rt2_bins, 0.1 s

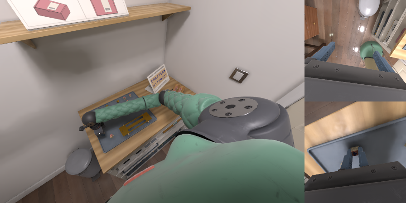R 605 38 27, 0 0 -100, 99 -11 0, 18. L 522 507 284, 0 0 -100, 0 -100 0, 110. Base. Head -38 49. Camera 122 -43 782, 50 -41 -76, -62 -78 1

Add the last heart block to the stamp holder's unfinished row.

0 128 128 132 128 128 128 235 128 128 128 128 128 128 0 128 128 128 128 128
